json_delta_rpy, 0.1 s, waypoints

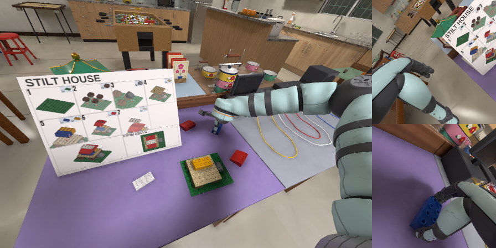R 583 -372 799, 0 0 -100, 65 -76 0, 60, tips 13 6 104, 17 79 106, 3 79 105. L 395 337 1154, 0 0 -100, -100 0 0, 81, tips 13 10 103, 18 -89 104, 3 -90 105. Base. Head -21 29. Camera 222 -32 1244, 65 -31 -69, -34 -93 10

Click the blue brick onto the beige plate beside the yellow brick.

{"right": {"position": {"x": -0.1, "y": -0.3, "z": -0.2}, "rotation": {"roll": -0.4, "pitch": 0.2, "yaw": -0.1}, "grip": 0.54, "thumb": {"thumb_x": 1.1, "thumb_y": 25.5, "thumb_z": -3.9}, "index": {"index_x": 0.0, "index_y": -15.2, "index_z": 0.0}, "middle": {"middle_x": -0.1, "middle_y": -11.0, "middle_z": -1.0}}, "left": {"position": {"x": 0.1, "y": 0.2, "z": -0.1}}, "base": {"forward": 0.3, "left": 0.7, "turn_left": 0.1}, "head": {"pan": 0.1, "tilt": 0.0}}
